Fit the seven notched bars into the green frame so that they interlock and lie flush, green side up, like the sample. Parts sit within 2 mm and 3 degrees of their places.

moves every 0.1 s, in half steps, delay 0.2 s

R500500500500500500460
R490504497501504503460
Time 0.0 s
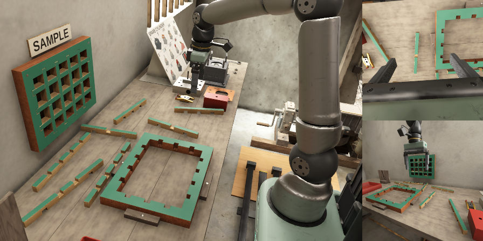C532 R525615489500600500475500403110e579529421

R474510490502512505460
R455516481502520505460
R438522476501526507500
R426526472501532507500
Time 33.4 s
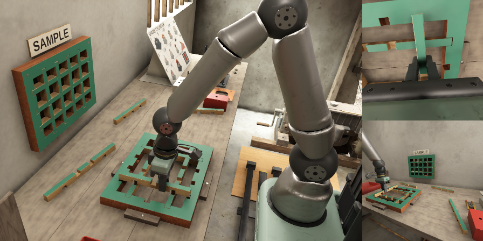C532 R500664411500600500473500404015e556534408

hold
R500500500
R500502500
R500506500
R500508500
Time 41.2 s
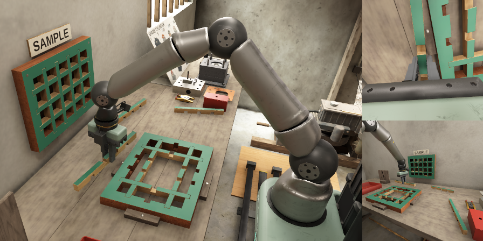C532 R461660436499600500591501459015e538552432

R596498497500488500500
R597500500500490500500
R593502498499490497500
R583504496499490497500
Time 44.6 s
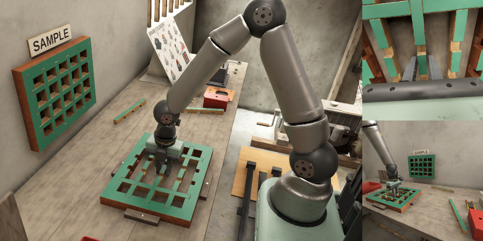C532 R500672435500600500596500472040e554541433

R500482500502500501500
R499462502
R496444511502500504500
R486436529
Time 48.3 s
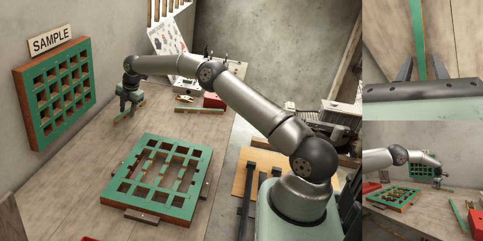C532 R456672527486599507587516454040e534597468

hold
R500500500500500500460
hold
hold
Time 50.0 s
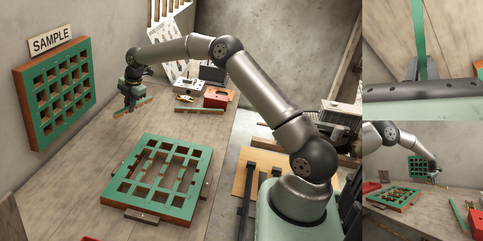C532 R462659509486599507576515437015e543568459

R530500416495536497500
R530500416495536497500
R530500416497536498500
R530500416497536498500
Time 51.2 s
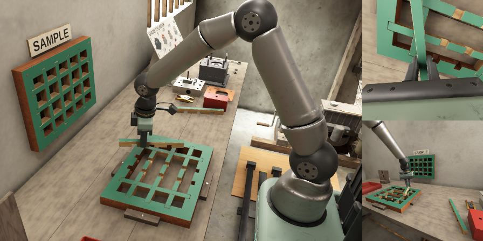C532 R482659453496600506504506400015e550541426

R526504425495532497500
R521508438495526497500
R514514455497518498500
R510516471497510498500
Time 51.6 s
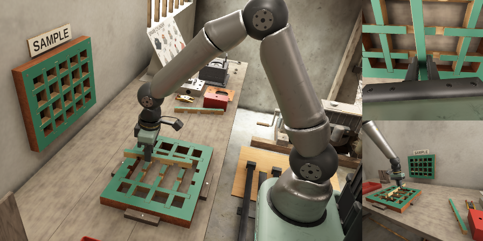C532 R489660436499600503479503402015e551538417

R505514482496504500500
R501510494
hold
R500502500
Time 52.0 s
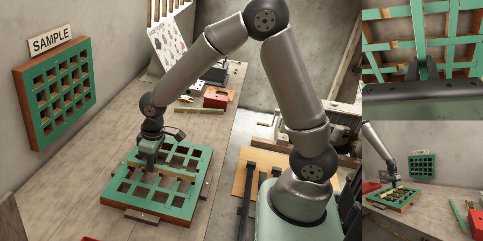C532 R490663430500600500472500404015e550538417

hold
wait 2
R500502500
R500506500
R500508500
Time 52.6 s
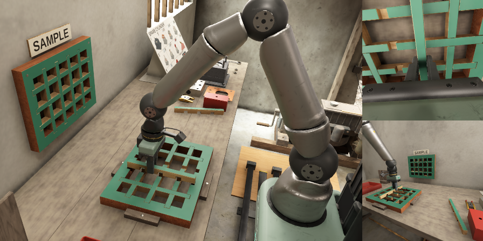C532 R490664430500600500472500404015e550538417

R500510500
R500512500
R500512500
R500512500
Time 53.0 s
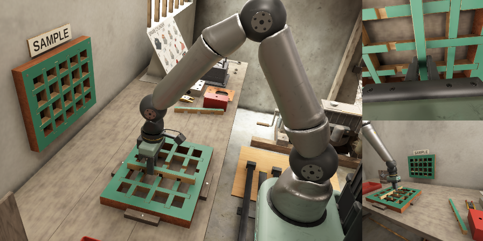C532 R490665430500600500472500404015e549539417

R500512500
R500514500
R501514498
R501514498
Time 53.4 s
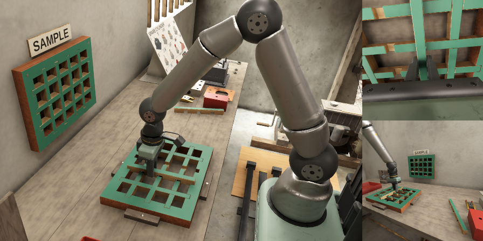C532 R490668430501600500472500404015e547540418

R503514499
R503516499
R501518498
R501514498
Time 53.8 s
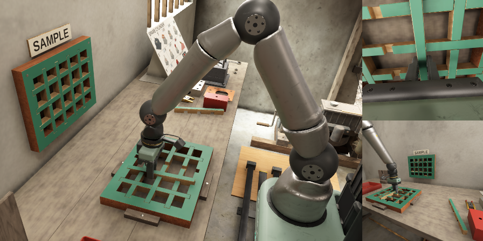C532 R490670430500600500472500404015e546541418

hold
hold
R500510500
R500514500
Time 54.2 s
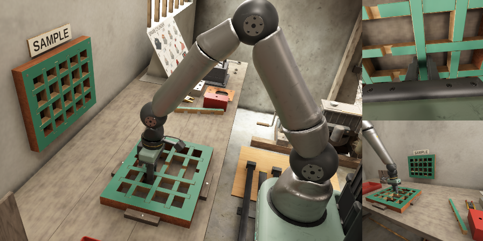C532 R490671430499600501472500404015e546541418

R500518500
R501520498
hold
hold
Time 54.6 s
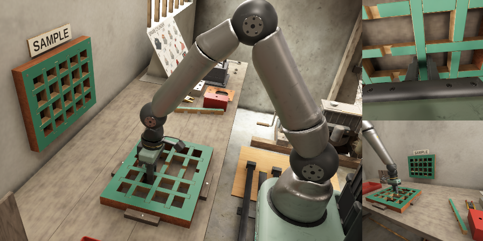C532 R490671430500600501472500404016e545542418

R501516498498500499500
hold
hold
R501510498499500497517
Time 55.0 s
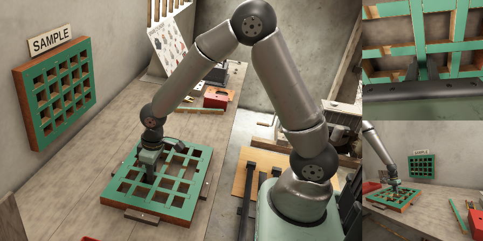C532 R490672430500600500472500404015e545542419

R501504498498500499525
R500502500500500500500
R502494501
R500486500
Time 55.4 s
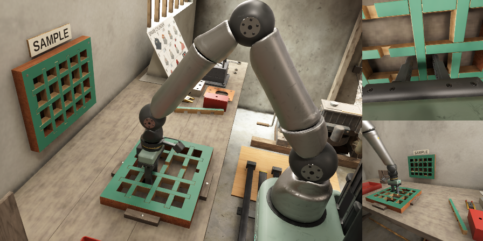C532 R490672430500600500472500404040e545542419

R502472501
R503450511
R507436525
R516448553500496500500
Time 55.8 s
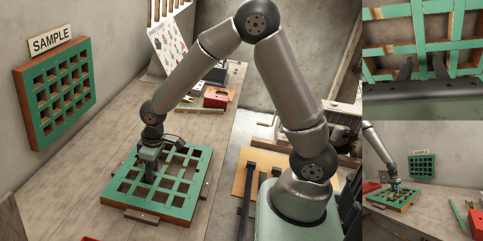C532 R491666431500600500473500404040e549539418

R525474581500494500500
R528492596500494500500
R530498597500492500500
R530500600500492500500
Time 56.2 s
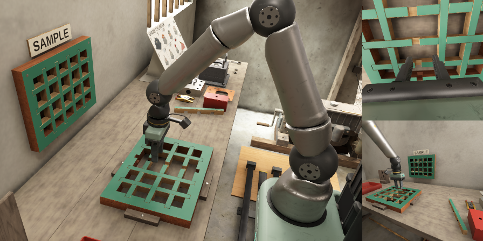C532 R495658446500600500476500403040e556537422

R530500600500492500500
R530500597500492500500
R530500597500492500500
R530502597500494500500
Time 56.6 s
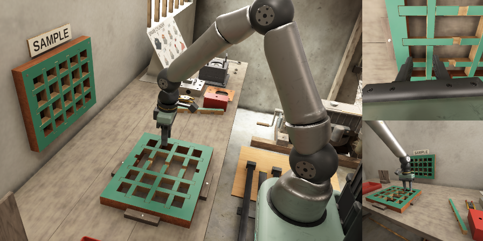C532 R502658468500600499482499402040e558539432

R531500598502494501500
R530500600503492499500
R529500599501492498500
R530502597500492500500
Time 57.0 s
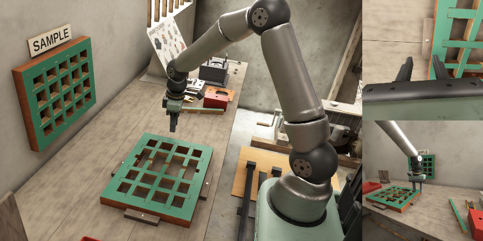C532 R508658490500600500488500401040e560543442

R531500598500492500500
R530500597502492501500
R529502599502492501500
R531500598500492500500
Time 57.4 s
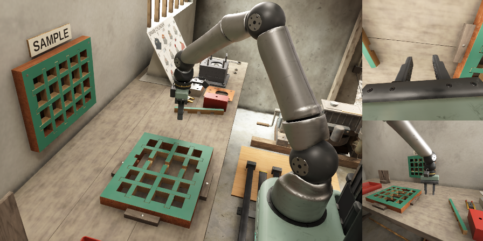C532 R514658512500600500494500400040e562550453

R529502595500494500500
R525504586502494501500
R523506573502494501500
R517510556
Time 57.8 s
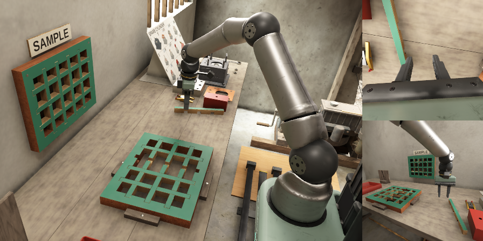C532 R521659532500600500499500400040e564559464

R511512538
R506512522
R504510509
hold
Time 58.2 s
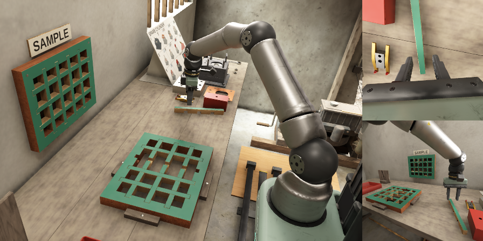C532 R523661542500600500501500400040e564565470

hold
hold
R509520500
R521540500
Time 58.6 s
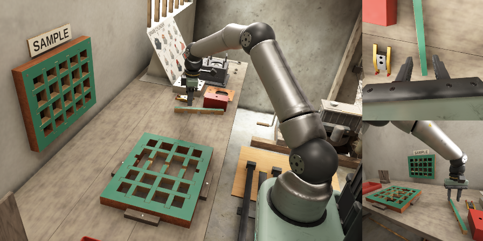C532 R524662542500600500501500400040e564565470

R522548501
R516542500
R509530500
R504518500
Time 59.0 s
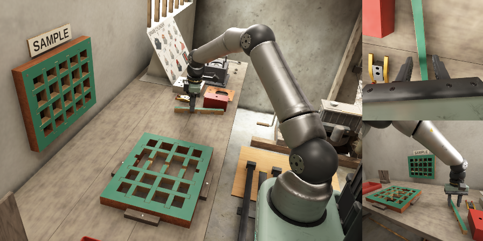C532 R527671542500600500501500400040e565568472

R500508500
hold
hold
R501500498500498500460
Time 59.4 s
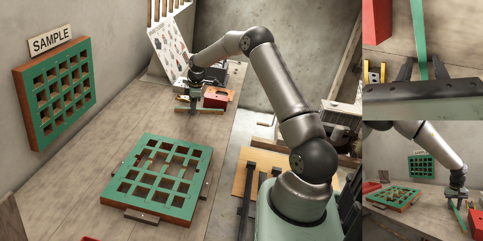C532 R528673542500600500501500400040e565569473

hold
R500498500
hold
hold
hold
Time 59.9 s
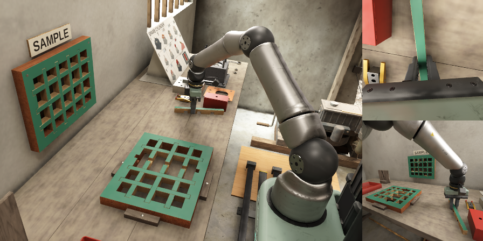C532 R528673542500600500502500400015e565569473

R500482500
R498464499
R496446491
R491440476
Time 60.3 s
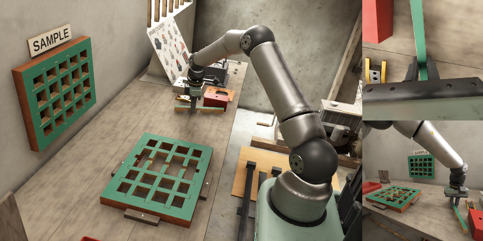C532 R528669542500600500502500400015e566567472

R481454445498504499500
R473478418498506499500e498450455
R467492405500508500500
R466498402500508500500
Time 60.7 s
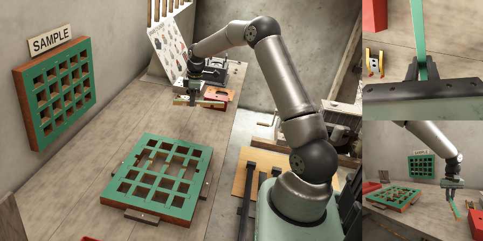C532 R524660531500600500499500400015e566557464

R465500404500508500500
R467500405500508500500
R467500405498510499500
R465500404498508499500
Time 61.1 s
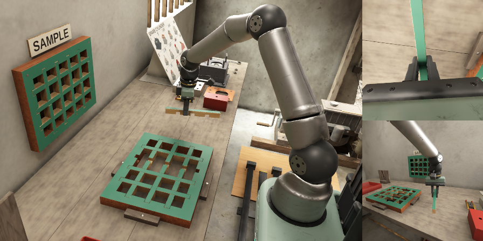C532 R517660509500600501493501400015e563548452

R465500404500508500500
R468498403500510500500
R467500405498508499500
R467500405498508499500
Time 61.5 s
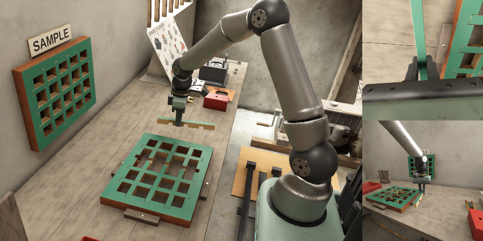C532 R509660488500600501486501401015e560542441

R465500404500508500500
R465498404499508502500
R468500403499508502500
R468502406500508500500
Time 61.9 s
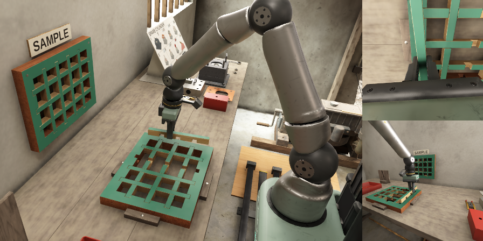C532 R502660467500600500480500402015e558539431

R470504416500508500500
R474508432498506499500
R483514453498504499500
R490518469
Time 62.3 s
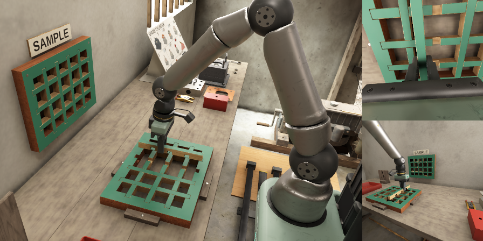C532 R496661449500600500474500403015e554538423

R495514485
R498510495
hold
hold
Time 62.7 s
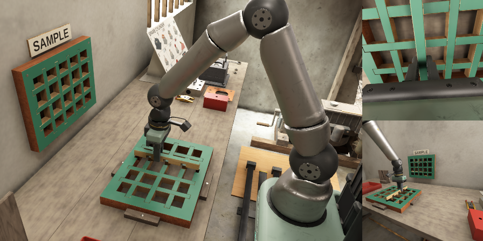C532 R494664444500600500473500404015e552539423

hold
R500502500
R500504500
R502506501500502500500
R502510501
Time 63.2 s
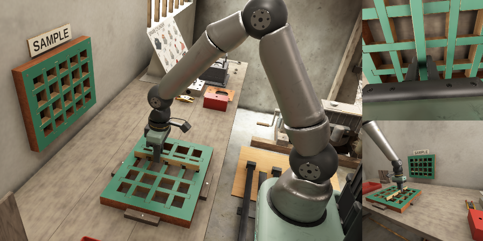C532 R495664444500600500473500404015e552539423

R500512500
R500510500
R500510500
R500512500
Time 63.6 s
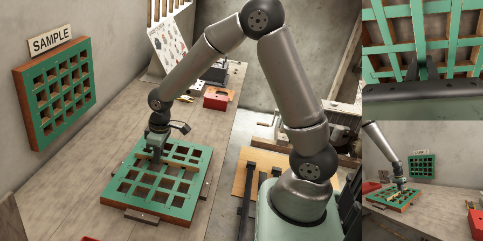C532 R495667444500600500472500404015e550540423

R500514500
R500514500
R500514500
R501512498
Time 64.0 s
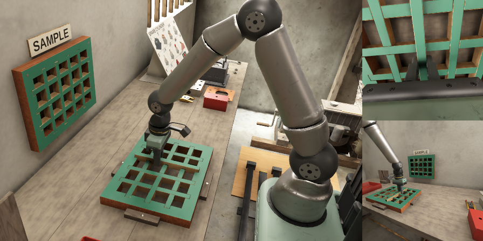C532 R495669444500600500472500404015e549541424

R500514500
R500514500
R500514500
hold
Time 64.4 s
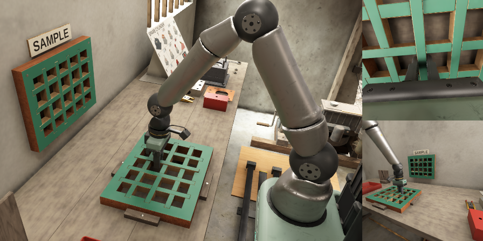C532 R495671444500600500472500404015e547542425

hold
R501506498500500500517
R500504500500500500525
R500500500
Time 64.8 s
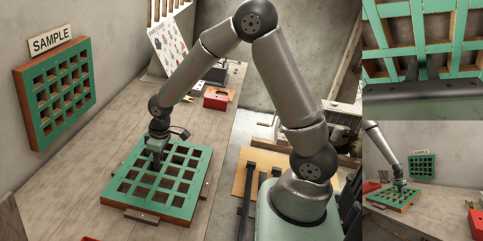C532 R495672444500600500472500404031e547542425

R500496500
R500484500
R500468500
R501446498
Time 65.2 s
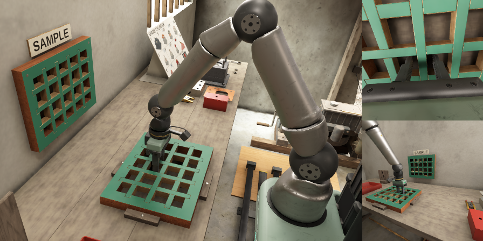C532 R495671444500600500472500404040e548541424

R504430498500500500540
R513418494500500500540
R525416489500500500540
R539418483500500500530
